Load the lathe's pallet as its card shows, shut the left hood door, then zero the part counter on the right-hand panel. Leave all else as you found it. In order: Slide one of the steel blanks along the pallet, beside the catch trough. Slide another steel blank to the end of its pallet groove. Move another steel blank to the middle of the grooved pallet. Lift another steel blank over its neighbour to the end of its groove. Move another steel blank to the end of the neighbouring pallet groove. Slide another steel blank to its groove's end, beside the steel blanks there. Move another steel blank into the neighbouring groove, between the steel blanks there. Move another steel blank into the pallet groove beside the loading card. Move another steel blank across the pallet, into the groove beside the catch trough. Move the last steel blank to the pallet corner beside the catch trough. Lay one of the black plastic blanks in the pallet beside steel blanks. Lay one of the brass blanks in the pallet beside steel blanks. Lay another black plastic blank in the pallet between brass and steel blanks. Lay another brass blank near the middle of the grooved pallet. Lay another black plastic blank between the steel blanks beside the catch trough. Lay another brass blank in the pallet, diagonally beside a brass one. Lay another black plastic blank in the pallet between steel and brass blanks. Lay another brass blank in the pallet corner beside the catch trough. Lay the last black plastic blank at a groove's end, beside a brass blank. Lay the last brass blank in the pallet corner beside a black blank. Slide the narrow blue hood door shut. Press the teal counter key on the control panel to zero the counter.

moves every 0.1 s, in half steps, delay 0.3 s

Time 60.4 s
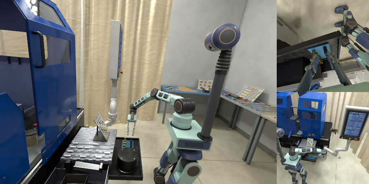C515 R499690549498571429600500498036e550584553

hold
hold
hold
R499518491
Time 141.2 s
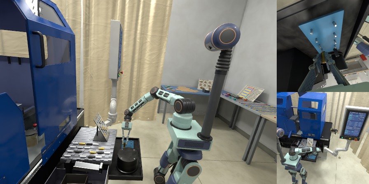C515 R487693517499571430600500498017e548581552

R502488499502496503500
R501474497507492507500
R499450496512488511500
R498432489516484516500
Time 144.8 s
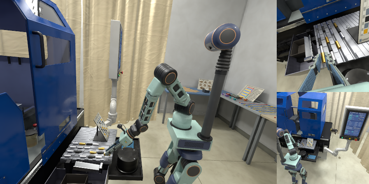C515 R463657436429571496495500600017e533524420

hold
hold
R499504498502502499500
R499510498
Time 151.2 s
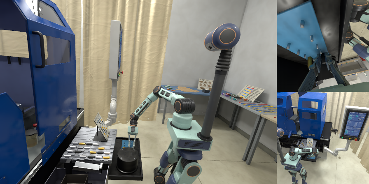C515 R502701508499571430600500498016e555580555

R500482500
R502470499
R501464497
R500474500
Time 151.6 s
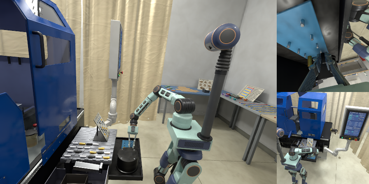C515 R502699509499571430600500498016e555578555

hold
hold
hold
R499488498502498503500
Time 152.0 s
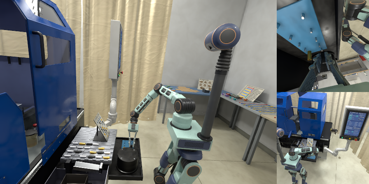C515 R502693508499571430600500498016e556573555

R499472498506494506500
R501448497512488511500e512440497
R498430494516484516500
R493424486517480518500
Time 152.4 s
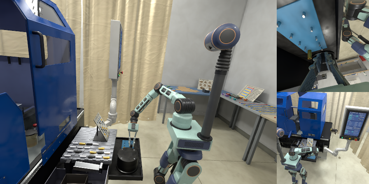C515 R502690508499573431600502500016e556569555

R487428477518478519500
R480438470519478521500
R475450466519478521500
R470460460519478521500
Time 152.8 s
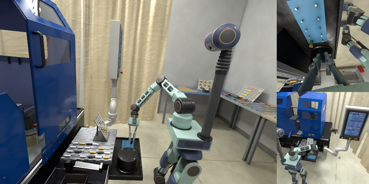C515 R500675505497581442598515515016e558550551

R468466456519478521500
R467468455520478523500
R467470455520478523500
R466470453522478521500
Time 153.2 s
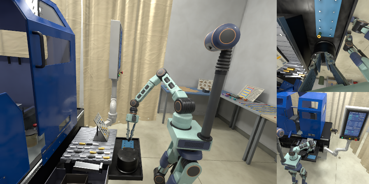C515 R494665497492588454590526535016e554535543

R466470453522478521500
R469472454520478523500
R471474457520478523500
R471480461521478520500
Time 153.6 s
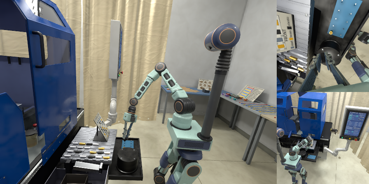C515 R486658487483593467577533554016e546522529

R471484461521478520500
R471486464522478521500
R475488466522478521500
R476492468522480521500
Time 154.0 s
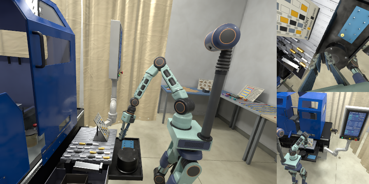C515 R479653477473594478561535572016e540512511

R474494472522480521500
R474496472523478523500
R477498472523478523500
R478500474523480523500
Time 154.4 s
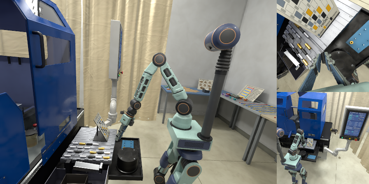C515 R473652470460591487542531585016e533506485

R477502477522478521500
R478504479522478521500
R480506477523478523500
R480508477523478523500
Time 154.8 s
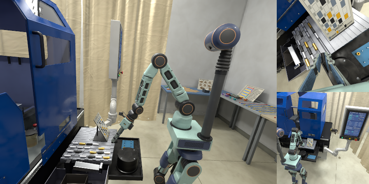C515 R468651464447584493521521595016e530508463

R481512479522480521500
R484522484518482519500
R488532489515486514500
R493532493508492509500
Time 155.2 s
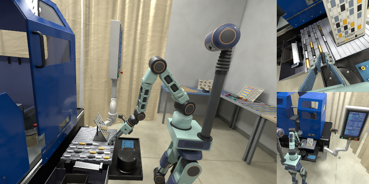C515 R463653459434575496502507600016e525515448

R499526498
R502514499
hold
hold
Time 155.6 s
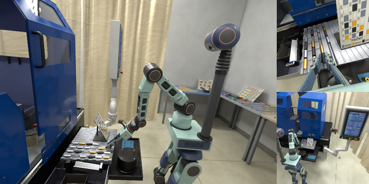C515 R462659458429570497495500600016e519525440

R500500500
R500502500
R500508500
R500514500501500497500
R500512500
R502506499500500500513
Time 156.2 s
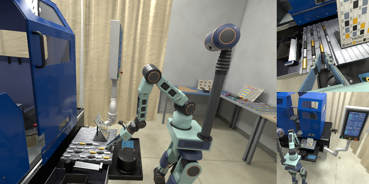C515 R462660458429570496495500600016e518526440

hold
R500502500
hold
R500498500
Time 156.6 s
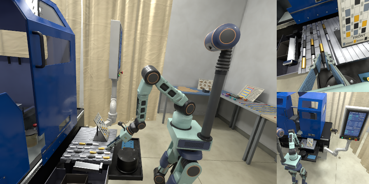C515 R462662458429571497495500600023e517527440

R500488500
R501478502499502498500
R507470507493508493500
R512468514485514486500
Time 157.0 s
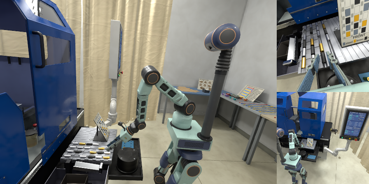C515 R462661458429571497495500600030e518526440

R517478518482518481500
R518488519481520479500
R519494521478522479500
R517496522478522479500
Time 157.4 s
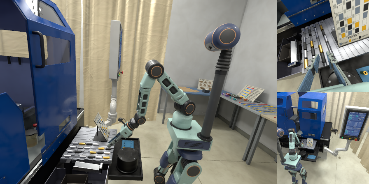C515 R464655460436577497505509599030e524516449

R518496524478522479500
R518498524478520479500
R518500527478520479500
R516502528478520479506
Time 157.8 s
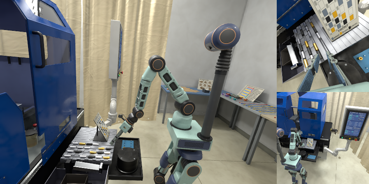C515 R469654465448585494525522594030e527510464

R519504528479520476500
R519506531479522476500
R517508532478522479500
R515508533478520481500
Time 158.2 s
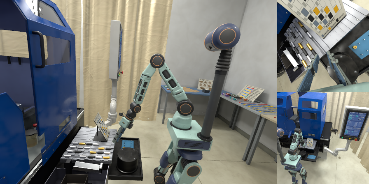C515 R473655471462592487544530584036e531508486

R515510536477522480500
R516514538478522479500
R514518539478520479500
R515520540477522480500
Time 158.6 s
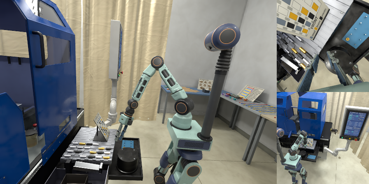C515 R477657479474594478563534570036e537516513

R516522545477522480500
R514524546479522480500
R513526547481522479500
R514528549480522477500
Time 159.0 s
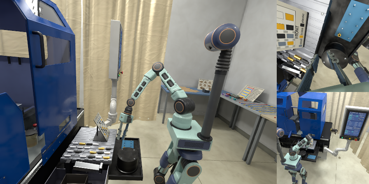C515 R480661488485592465579533552036e544529533

R515528548478522479500
R516530545479522480500
R515536543481522479500
R511540541481520479500
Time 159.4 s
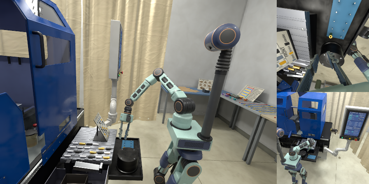C515 R483667499493588453591526533036e548542544

R509548535479520480500
R509556530479522480500
R504564524481522479500
R502566518483520482500e495586511
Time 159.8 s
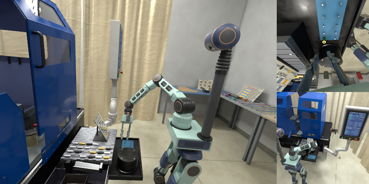C515 R486676508498580440598514515036e549557550

R502554511488514486500
R502532506494508492500
R499514503498504497500
hold
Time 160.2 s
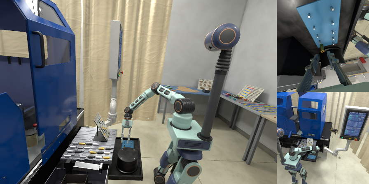C515 R488689512499571430600501499036e548575552

hold
R500500500
R499504498
R500520493
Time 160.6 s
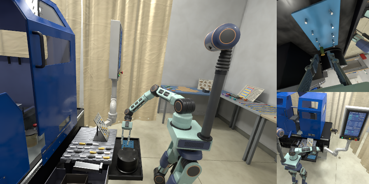C515 R488691512499571429600500498036e548577552

R500536486
R498542482
R497538485501500502491
R499526491
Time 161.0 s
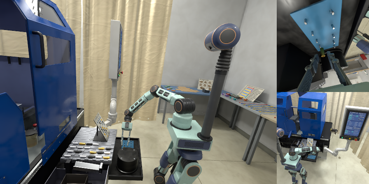C515 R487695510499571429600500498036e546580552

R499512496
hold
hold
R502500499500500500473
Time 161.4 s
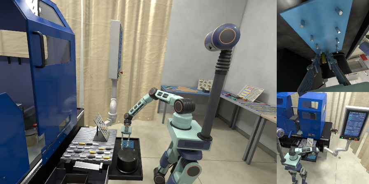C515 R487701508498571429600500498027e545584551

hold
hold
hold
hold
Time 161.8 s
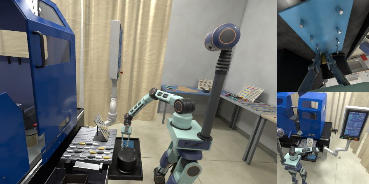C515 R487701508498571429600500498017e545584551

hold
R500498500
R500490500
R500480500
R498470501
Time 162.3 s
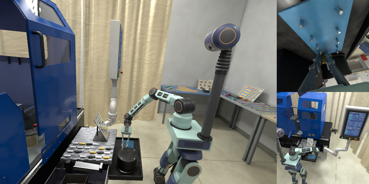C515 R487701508498571429600500498017e545584551

R500464500e509474506
R500476500e507484503
R501490502e501498502
hold
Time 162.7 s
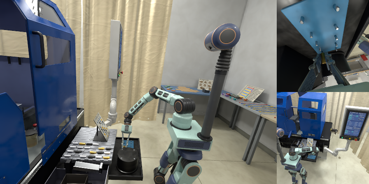C515 R487697508498571430600501498017e545580551

hold
R499490498504498502500
R499474498506494506500
R499450496511488509500
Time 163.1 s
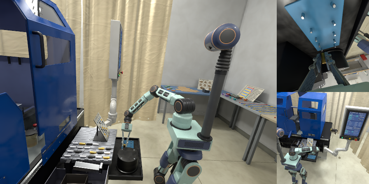C515 R487694508498571429600500498017e547578552

R498434494513484513500
R496426491518480517500
R494432485520478518500e508414483
R491440480520478518500e503424479
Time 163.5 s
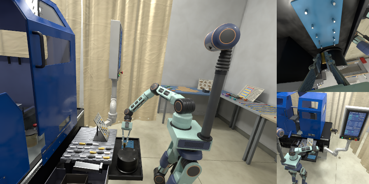C515 R487686507499575434600506504017e547565551

R490448475520476518500e496428473
R488458472520476518500e493434468
R487464470520478518500e491438465
R486466468520478518500e489440462
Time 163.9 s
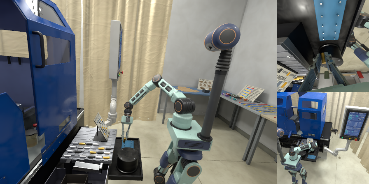C515 R485672504497584446596518523017e548547546

R485468467521478520500e488440457
R485472464521478520500e486442451
R486474466521478520500e486444447
R486474468521478520500e485446442
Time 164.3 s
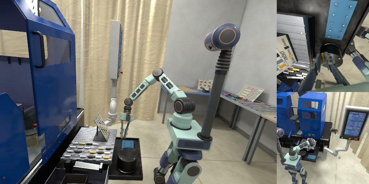C515 R482664498493590458588525540017e546537540

R487476470521478517500e483448439
R487480470521478517500e480450431
R485484471521478520500e479452422
R485486474521478520500e479454412
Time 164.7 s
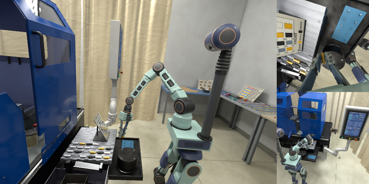C515 R479658490484595473574530561017e542521524

R485486474522478519500e476456400
R486488476521480517500e475462391
R487492477518482517500e477470380
R485494478518482517500e478478375
